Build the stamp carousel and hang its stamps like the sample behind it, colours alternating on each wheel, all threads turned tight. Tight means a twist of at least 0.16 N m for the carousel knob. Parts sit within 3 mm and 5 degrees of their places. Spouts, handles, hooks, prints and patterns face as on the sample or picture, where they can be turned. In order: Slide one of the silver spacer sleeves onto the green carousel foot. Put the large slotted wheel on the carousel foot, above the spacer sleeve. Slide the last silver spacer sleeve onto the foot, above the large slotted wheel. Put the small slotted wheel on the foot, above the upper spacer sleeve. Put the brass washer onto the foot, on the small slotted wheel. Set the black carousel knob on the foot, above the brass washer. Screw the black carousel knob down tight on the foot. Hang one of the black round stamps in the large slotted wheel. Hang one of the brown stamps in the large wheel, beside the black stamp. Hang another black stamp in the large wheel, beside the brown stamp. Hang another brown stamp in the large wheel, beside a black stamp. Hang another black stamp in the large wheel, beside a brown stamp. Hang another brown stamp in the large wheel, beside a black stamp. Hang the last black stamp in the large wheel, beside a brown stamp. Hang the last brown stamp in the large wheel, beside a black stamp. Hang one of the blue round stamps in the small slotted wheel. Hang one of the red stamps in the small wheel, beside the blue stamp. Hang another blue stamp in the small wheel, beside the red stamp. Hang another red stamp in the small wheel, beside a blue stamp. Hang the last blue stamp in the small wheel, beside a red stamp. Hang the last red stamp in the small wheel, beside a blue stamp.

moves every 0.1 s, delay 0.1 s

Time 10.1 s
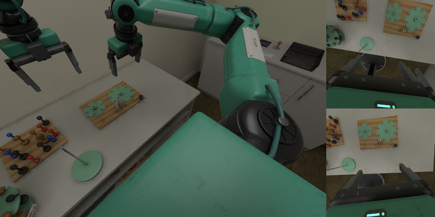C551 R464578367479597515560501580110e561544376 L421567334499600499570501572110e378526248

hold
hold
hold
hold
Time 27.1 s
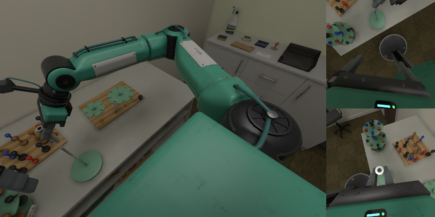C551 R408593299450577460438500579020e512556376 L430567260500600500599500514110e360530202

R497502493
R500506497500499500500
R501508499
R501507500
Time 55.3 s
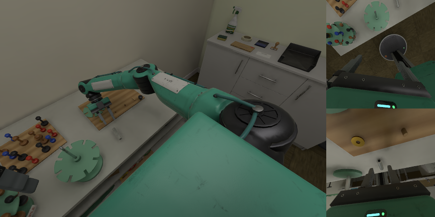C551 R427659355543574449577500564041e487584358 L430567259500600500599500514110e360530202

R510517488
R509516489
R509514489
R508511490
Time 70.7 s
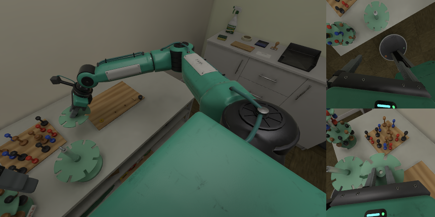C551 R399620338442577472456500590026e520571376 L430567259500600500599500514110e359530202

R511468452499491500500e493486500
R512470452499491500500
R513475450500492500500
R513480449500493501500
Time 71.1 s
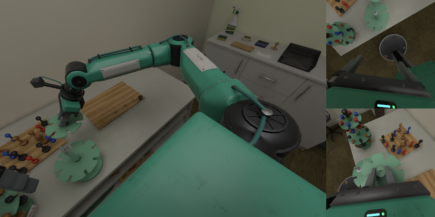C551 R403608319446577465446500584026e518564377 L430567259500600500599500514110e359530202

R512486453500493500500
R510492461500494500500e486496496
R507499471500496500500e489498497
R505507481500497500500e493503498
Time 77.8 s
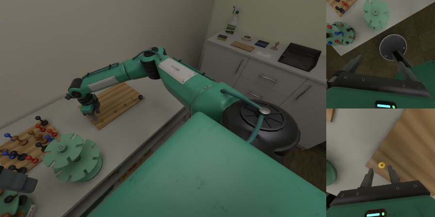C551 R407659363500600500492500600043e495572367 L430566259500600500599500514110e360529202

R503517502
R501516500
R501513499
R501509499
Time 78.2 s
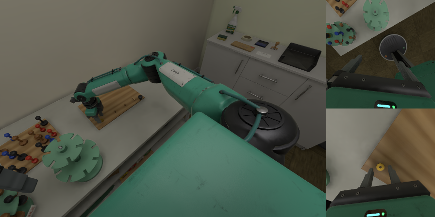C551 R408666364500600500492500600043e495577366 L430566259500600500599500514110e360529202

R501506499
R501504499
R501502500
hold
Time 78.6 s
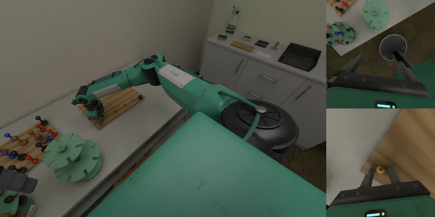C551 R408670364500600500492500600043e495579365 L430566259500600500599500514110e360529202

R501500500500500500478
hold
hold
hold
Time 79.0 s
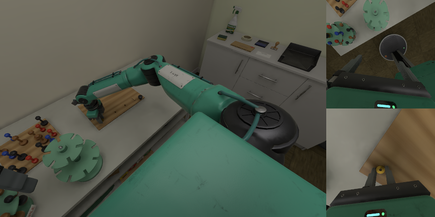C551 R408670364500600500492500600026e495579365 L430566259500600500599500514110e360529202

hold
R501500499500500500494
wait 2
R501490499e498493500
R501478498e501486503
R502464493e505479507
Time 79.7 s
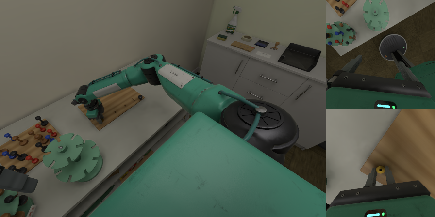C551 R408668364500600500492500600025e495578365 L430567259500600500599500514110e360530202

R505457484
R506451477
R507450472
R506451468e504475504
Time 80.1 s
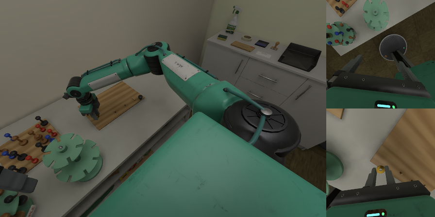C551 R410649357500600500492500600025e498568369 L430566259500600500599500514110e360529202

R506452466e500474502
R504455463e495474499
R503459459e493480497
R501461456e489482494 Le499500499
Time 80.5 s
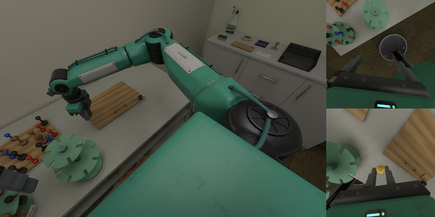C551 R412631343500600500492500600025e499557370 L430567259500600500599500514110e360530202

R501465453500501500500e485484492
R500467452e483483490
R499470450
R498472450
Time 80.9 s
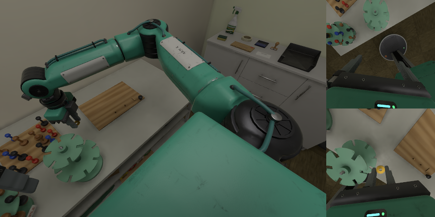C551 R412616324500600501493499600025e494549368 L430567259500600500599500514110e360529202

R498472452
R499476459
R500481465
R500490474
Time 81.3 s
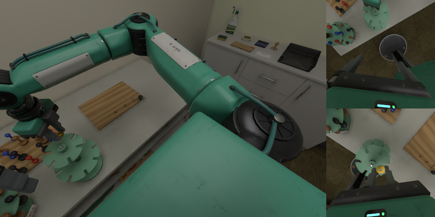C551 R411606305500600501493499600025e486543362 L430567260500600500599500514110e360529202

R500498483e490497492
R501504492
R502507497
R502506499
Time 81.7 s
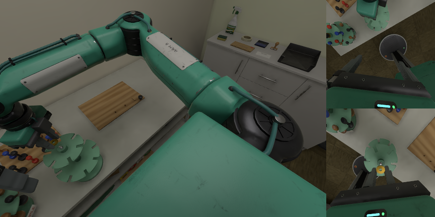C551 R410606299500600500493500600025e481542358 L430567260500600500599500514110e360529202

hold
R501500500
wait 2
R501503501
R501508502
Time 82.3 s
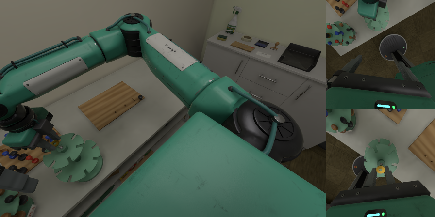C551 R410607299500600500493500600025e481543358 L430567260500600500599500514110e360529202

R501510502
R501509501
R501507500
R501505499
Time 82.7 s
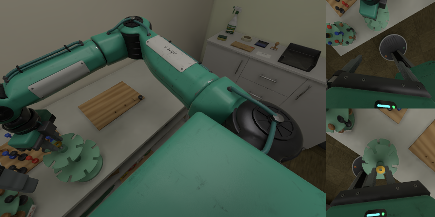C551 R410611299500600500493500600025e481545359 L430567260500600500599500514110e360529202

R501503499
hold
R501499500
hold
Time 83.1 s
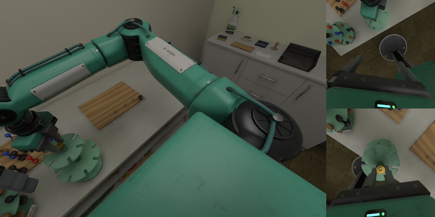C551 R410613299500600500493500600025e481546358 L430567260500600500599500514110e360529202

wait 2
R502500500
R502502500
R502503500
R501502500
R501503500
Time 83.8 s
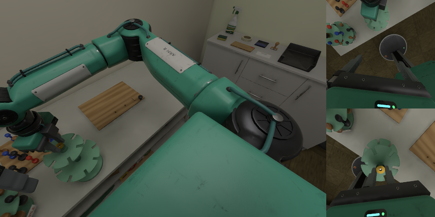C551 R410613299500600500493500600025e481547359 L430567260500600500599500514110e360529202

R501504500
R502505500
R502505500
hold
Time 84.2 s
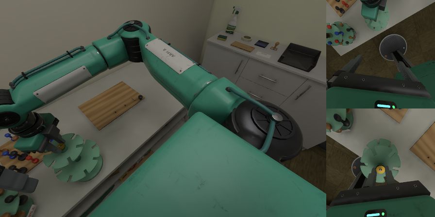C551 R410615299500600500493500600025e481548359 L430567260500600500599500514110e360529202

R501500500
hold
hold
R501500500500500500515
hold
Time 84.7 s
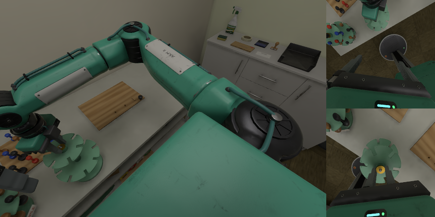C551 R410616299500600500493500600025e481548359 L430567260500600500599500514110e360529202

hold
hold
R502494500
R502485500
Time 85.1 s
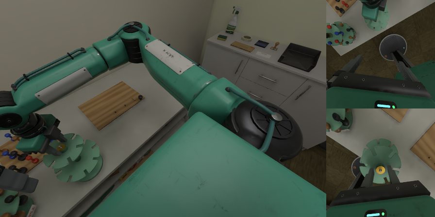C551 R410616299500600500493500600040e481548359 L430567260500600500599500514110e360529202

R503478502500501500508e502487500
R504476505
R509483515500501500500
R514496526500502500500
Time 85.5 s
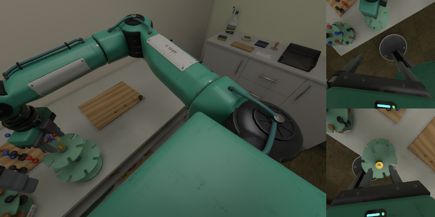C551 R411608301500600500494500600048e482544359 L430567260500600500599500514110e360529202

R519508537500503500500
R522514544500504500500e536508523
R524516547500504500500e538508522
R524517548500504500500e538510520
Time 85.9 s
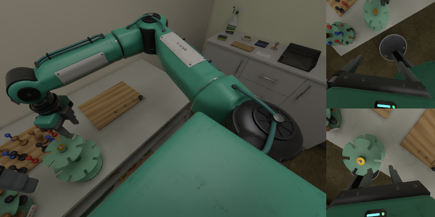C551 R418611317500600500498500600048e493545367 L430567260500600500599500514110e360529202

R524517547500504500500e537509517
R523517547500504500500
R523517547500504500500
R523517547500504500500
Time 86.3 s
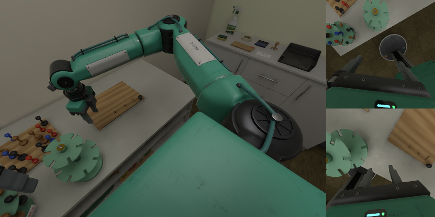C551 R428619337500600500504500600048e509548374 L430567259500600500599500514110e360529202

R524516547501504500500
R524516547501504500500e532506507
R523517547501504500500
R523517547500504500500
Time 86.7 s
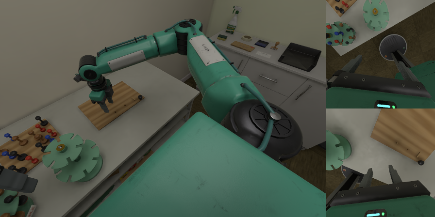C551 R437626357500600500510500600048e524552378 L430566259500600500599500514110e359529202

R523517546500504500500
R523517547500504500500e522507502
R523516547501504500500
R523516547501504500500
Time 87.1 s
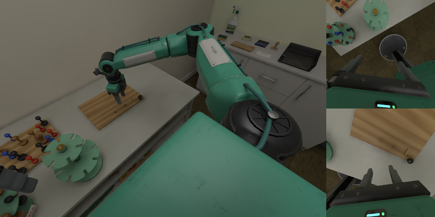C551 R446634377500600499515501599048e536556380 L430567259500600500599500514110e359529202

R523517546501504500500
R523516546500504500500
R522516544500504500500e507506500
R520516540501503500500
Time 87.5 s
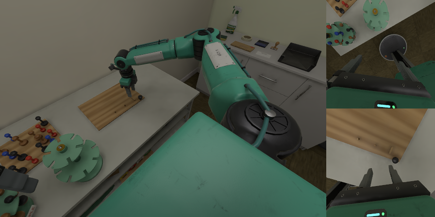C551 R456641396500600499521501598048e543560380 L430567259500600500599500514110e359529202

R515516531501502500500
R511517520501502500500
R506516511
R502513504
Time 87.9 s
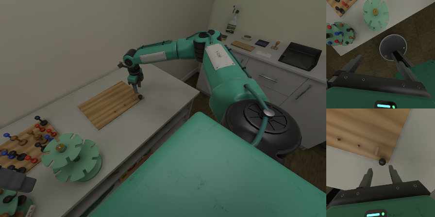C551 R461648409500600500524500597048e545562380 L430566259500600500599500514110e359529201

R500508500
R500504498500500500500
hold
hold
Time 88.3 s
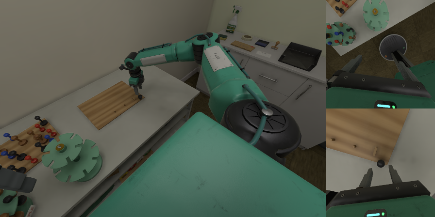C551 R461651409500600500524500597048e544564380 L430566259500600500599500514110e360529202

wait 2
R500498499
R499498498
hold
R500498498
hold
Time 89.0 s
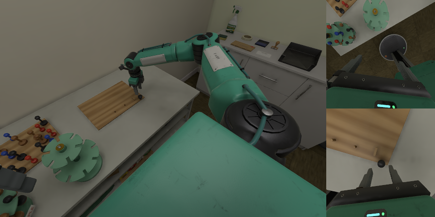C551 R461651409500600500524500597048e544564380 L430566259500600500599500514110e359529202

hold
R501506499
R502513500
R503518500
R502520499
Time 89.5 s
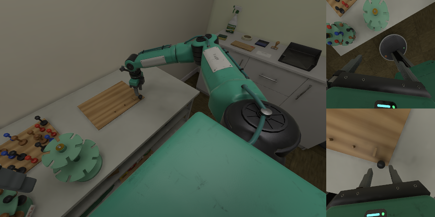C551 R462655409500600500524500597048e544565380 L430566259500600500599500514110e359529202

R501520499
R501517499
R501512499
R500508498
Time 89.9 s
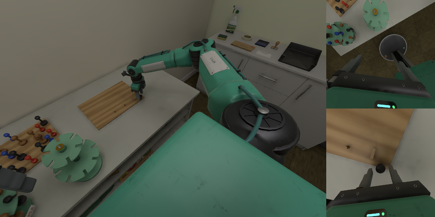C551 R462663409500600500524500597048e542569379 L430566259500600500599500514110e359529201

R500504499
hold
hold
R501498499500500500475
